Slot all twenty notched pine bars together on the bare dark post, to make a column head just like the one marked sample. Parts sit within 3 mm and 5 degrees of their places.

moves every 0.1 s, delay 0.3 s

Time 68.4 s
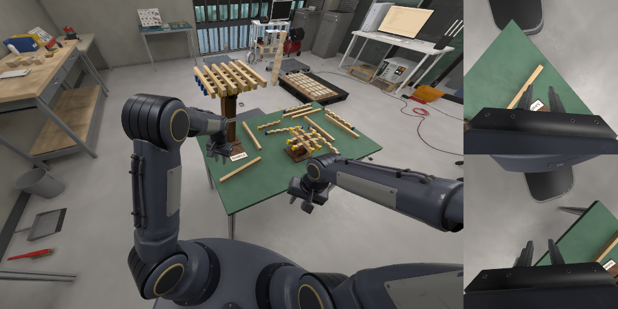C549 R562640311500600500408500540030e582535251 L487650369500600500408500540030e466544310

B494533473
B494528477
B495522482
B497516488
B498509493
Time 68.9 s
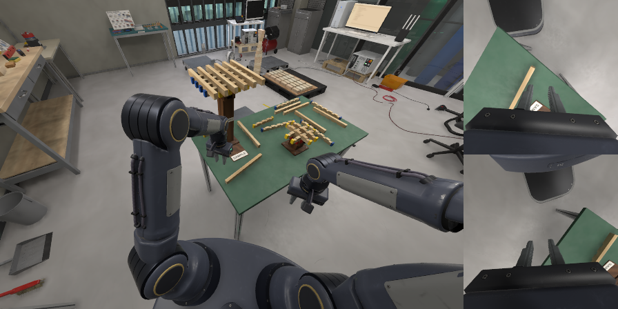C549 R562640311500600500408500540030e581535251 L487650369500600500408500540030e466544310

B499504497
B501504498
B503509496
B505516494
B506522492
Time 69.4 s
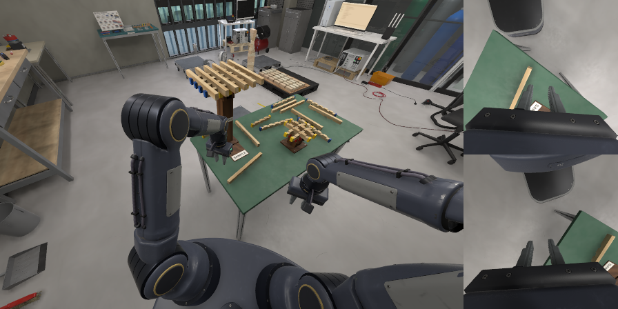C549 R562640311500600500408500540030e582534251 L487650369500600500408500540030e466544310

B508529489
B510535487
B512540485
B514545483
B515550480
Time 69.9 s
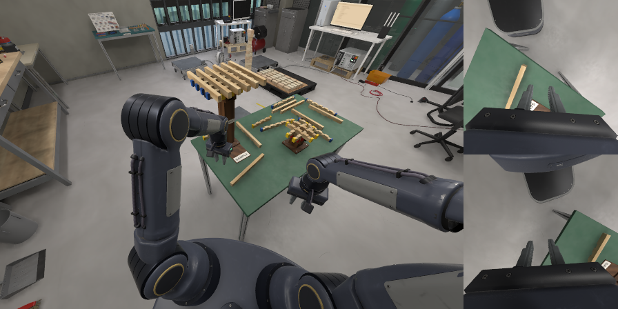C549 R561640311500600500408500540030e582535251 L487650369500600501408500540030e466544310

B516555478
B517558478
B519562477
B520566475
B520567474
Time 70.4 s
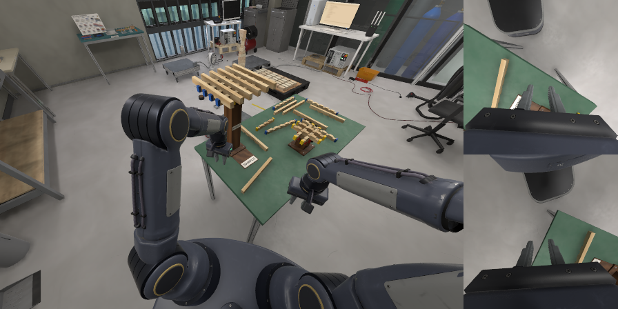C549 R561640311500600500408500540030e582535251 L487650369500600501408500540030e466544310

B521568474
B521570473
B521570473
B521570473
B521568474
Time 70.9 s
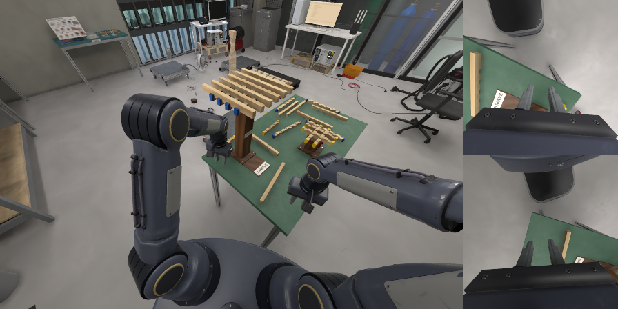C549 R561640311500600500408500540030e582535251 L487650369500600501408500540030e466544310

B521569473
B521567474
B520565475
B518561477
B517558478
